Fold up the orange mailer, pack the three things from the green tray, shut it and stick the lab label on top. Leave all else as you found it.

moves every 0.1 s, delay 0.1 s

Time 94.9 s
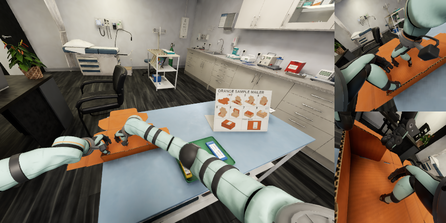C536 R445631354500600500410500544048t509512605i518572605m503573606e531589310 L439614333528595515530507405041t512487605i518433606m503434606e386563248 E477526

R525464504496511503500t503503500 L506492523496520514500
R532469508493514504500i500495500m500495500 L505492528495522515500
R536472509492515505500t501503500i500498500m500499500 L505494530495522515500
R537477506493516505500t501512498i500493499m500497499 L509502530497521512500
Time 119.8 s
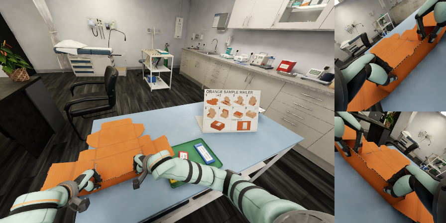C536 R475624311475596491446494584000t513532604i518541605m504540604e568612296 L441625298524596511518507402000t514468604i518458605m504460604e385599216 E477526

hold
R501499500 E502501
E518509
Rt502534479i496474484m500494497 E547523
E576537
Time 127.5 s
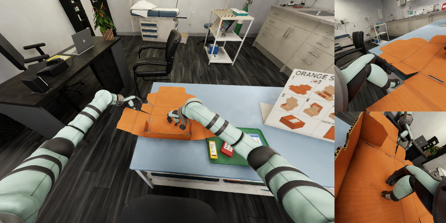C549 R506631342500600500423500564023t512521604i518555605m503558605e579597280 L457627370555582483459509409024t513479604i517443605m503442605e406591286 E504540

L520484498502500505500
L522487498504500508500
L524491497505499511500
L525494497505499512500
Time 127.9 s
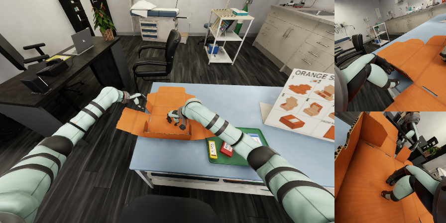C549 R506631342500600500423500564023t512521604i518555605m503558605e579597280 L466622369545589488459509409024t513479604i518442605m503442605e405589287 E504540

L526497497505499512500
L526501497505499512500
L524505497506499512500i501500501
L522510497505499511500
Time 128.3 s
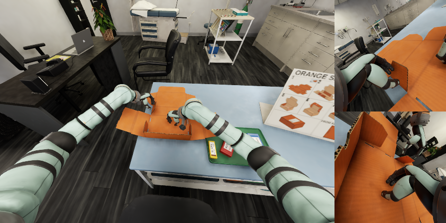C549 R506631342500600500423500564023t512521604i518555605m503558605e579597280 L476623368527596497459509409024t513479604i518442605m503442605e409588291 E504540

L519513498504499509500
L515515499
L510514499
L504508499i499500500
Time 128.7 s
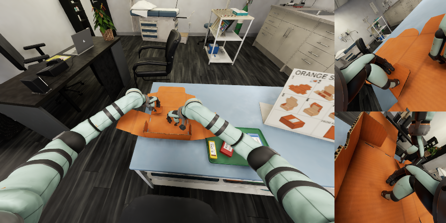C549 R506631342500600500423500564023t512521604i518555605m503558605e579597280 L483629367520598500459509409024t513479604i519442606m503442605e415591292 E504540

hold
hold
L502499500
L505495498
L508490496
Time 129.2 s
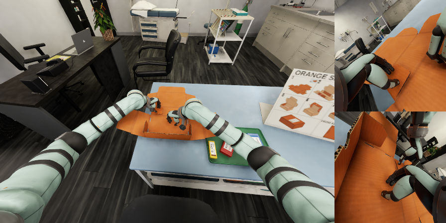C549 R506631342500600500423500564023t512521604i518555605m503558605e579597280 L484629367520598500459509409024t512479604i518442606m503442605e415591292 E504540

L511484495
L511478492
L508470489i500500499
L504467488
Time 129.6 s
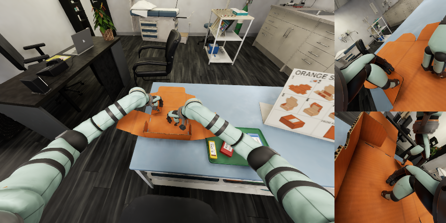C549 R506631342500600500423500563023t512521604i518555605m503558605e579597280 L488621364520598501459509409024t513479604i518442606m503442605e415588293 E504540

L501471489
L500480493
L500490497
hold
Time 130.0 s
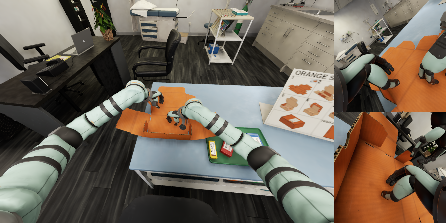C549 R506631342500600500423500564023t512521604i518555605m503558605e579597280 L488611360520598501459509409024t513479604i518442605m503442605e412585294 E504540

hold
hold
hold
hold
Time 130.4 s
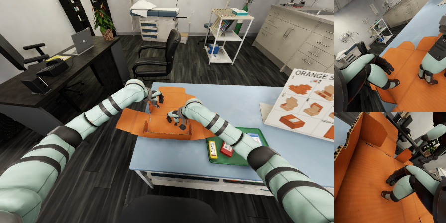C549 R506631342500600500423500563023t512521604i518555605m503558605e579597280 L488611360520598500459509409024t513479604i518442605m503442605e412585294 E504540

L500500500
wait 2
R502493499
R504479500499501500500
R512466502497507504500t500499500i500502500m500501500
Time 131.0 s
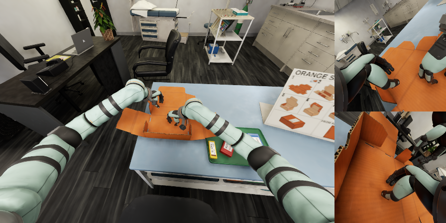C550 R507629341500600499423500564024t513521604i518557605m503558605e580595280 L488611359520598500459509409024t513479604i518442605m503442605e412585293 E504540

R522461502495513507500e516490500 L500497497501501501500t500503500i500496500m500496500
R529461502493516509500 L502498492501505503500t500506500i500494500m500494500
R531464503491516510500 L505499486501510506500
R529469504492515509500 L508499480501516510500
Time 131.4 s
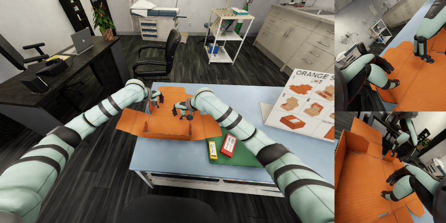C550 R516613343488599492437499578026t512520604i518558605m503559605e589590280 L488611358517599500454508412031t513483604i518438605m503438605e412584294 E504540

R525476505494513507500t500501500i500499500m500499500 L509501475501521512500
R523488506496509507500t501504499i500497499 L510507473501524509500
R525500508497506508500t500501500i500499500 L510514473501525506500
R533508513498507510500t500504500i500497500 L509522475501522503500e502514494
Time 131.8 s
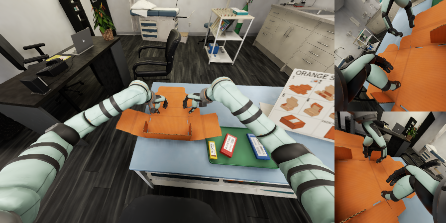C550 R527605345474596487451499587023t513522604i518557605m503558605e596588277 L492613347502600500427501432036t513485604i518436605m503437605e412583294 E504540

R543512518498509512500t501509498i500494499m500498499 L507528480500518501500e503518491
R547513519498510514500t500499500i500501500m500500501 L504531488499511500500
R546514519498510514500t500496501 L501530495
R540517517499509512500 L500523498
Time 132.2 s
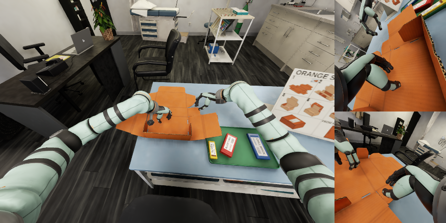C550 R545610353454588488464494593018t513526603i518555605m503557605e600592270 L494626340500600500414500450036t513485604i518436605m503437605e412590290 E504540

R531520515499507509500 L500515499
R517528510499504505500t500499500 L499510499
R504534506500502502500 L499508499
R497530505
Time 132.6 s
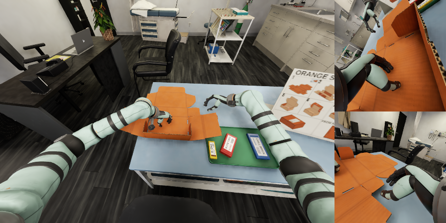C549 R556621360442581491473492596024t513521604i518558605m503558606e597596270 L495631341500600500414500449036t512485604i518436605m503437605e413592290 E504540

R496522504 Li500500501
R493514502
R490507501 L498508499m500499501
R488503501 Lt501499501
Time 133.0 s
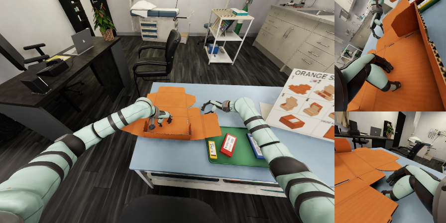C549 R554630361442581491474491596024t513521604i518558605m503558606e593598271 L495631341501600500414500449036t512486604i517437605m503437605e413592290 E504540

R487501501
R489497501 L498509499500500501500t501499501
R490494501 Lt501499501
R490489501 Li501499500
